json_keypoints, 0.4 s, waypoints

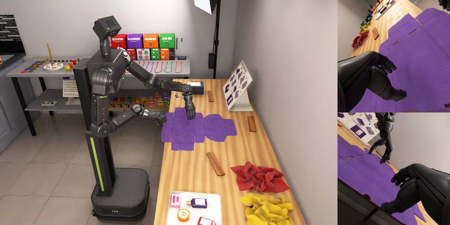R 382 -28 53, 53 0 -85, 85 0 53, 50, tips 12 8 104, 18 70 106, 3 71 105, -10 71 102, -23 72 92. L 568 58 50, 0 0 -100, -26 96 0, 50, tips 13 -8 105, 18 -70 106, 3 -71 105, -10 -71 102, -23 -72 92. Base. Camera 567 -1558 1037, -7 86 -51, 100 7 -3
{"right": {"points": [319.0, -28.1, 154.8, 352.4, -27.8, 34.3, 412.0, -28.0, 71.2], "thumb": [12.5, 7.6, 104.4], "index": [17.6, 70.1, 105.7], "middle": [3.4, 70.6, 105.3], "ring": [-10.4, 70.9, 102.2], "little": [-23.2, 72.4, 91.8]}, "left": {"points": [567.9, 57.9, 170.4, 559.0, 91.9, 50.4, 577.4, 24.2, 50.3], "thumb": [12.5, -7.8, 104.5], "index": [17.6, -70.1, 105.6], "middle": [3.5, -71.0, 105.3], "ring": [-10.4, -71.4, 102.2], "little": [-23.1, -72.5, 91.8]}, "base": [0.0, 0.0, 0.000]}

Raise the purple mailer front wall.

{"right": {"points": [327.5, -28.0, 124.1, 361.1, -27.8, 3.7, 420.4, -27.9, 40.4], "thumb": [12.3, 7.5, 104.4], "index": [17.6, 69.9, 105.7], "middle": [3.4, 71.1, 105.3], "ring": [-10.4, 70.8, 102.2]}, "left": {"points": [568.0, 57.3, 134.1, 559.1, 91.2, 14.2, 577.5, 23.8, 14.1], "thumb": [12.5, -7.4, 104.5], "index": [17.6, -70.0, 105.7], "middle": [3.4, -71.1, 105.3], "ring": [-10.5, -71.6, 102.2]}, "base": [0.0, 0.1, 0.000]}
